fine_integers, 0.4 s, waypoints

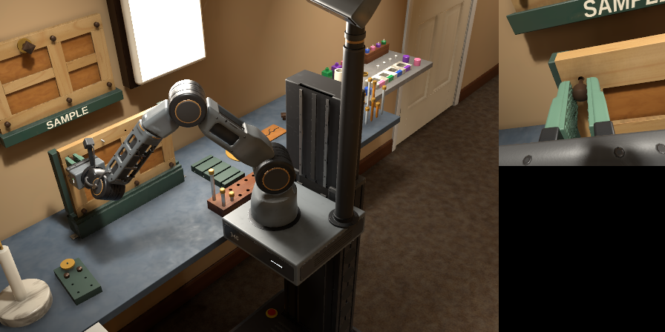R 429 -467 1106, 1 -100 2, -100 -1 0, 14. Base. Camera 960 883 1964, -56 -61 -56, -71 70 -5
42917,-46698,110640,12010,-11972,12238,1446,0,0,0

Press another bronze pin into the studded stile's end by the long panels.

42853,-47336,110734,12018,-11973,12242,0,-1,-1,2
